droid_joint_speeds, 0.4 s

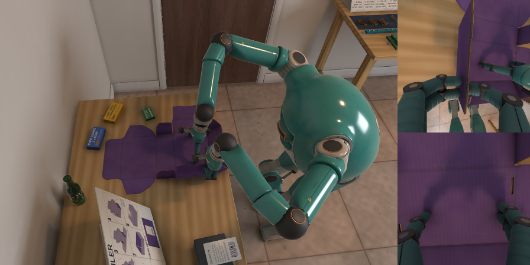R joints 136 42 -107 96 99 -64 171, 531 -20 18, 16 -2 -99, -2 -100 1, 125, tips 0 -72 145, 12 70 146, -12 71 146. L joints 109 76 -62 116 -83 79 -23, 504 148 123, 19 -24 -95, -2 -97 25, 4, tips 0 9 126, 12 -11 128, -12 -12 128. Torso joints 359. Base. Camera 639 791 1172, -10 -61 -79, -99 12 3

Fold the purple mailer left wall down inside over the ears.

[0.03, 0.02, 0.02, 0.01, 0.03, -0.03, -0.01, 0.20, 0.000, 0.000, 0.000, 0.000, 0.000, 0.000, 0.000, -0.003, 0.000, -0.68, 0.66, 0.24, -0.13, 0.87, -0.79, -1.05, 0.78, 0.000, 0.028, 0.007, 0.000, -0.020, 0.005, 0.000, -0.025, 0.005, -0.001, 0.000, 0.000, 0.000]
